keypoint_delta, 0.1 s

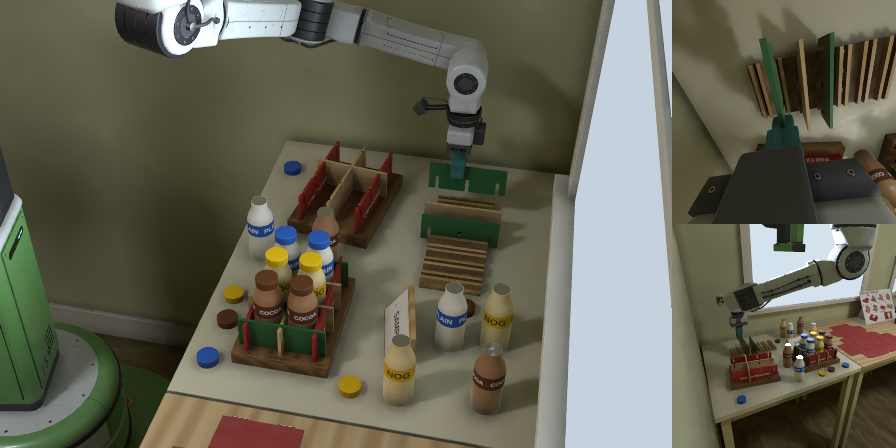R 246 1102 1543, 0 100 0, -22 0 -98, 5. Base. Camera 2029, 0 63 78, 100 0 0

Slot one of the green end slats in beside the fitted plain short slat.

R500482501499500494501500504 B500500500
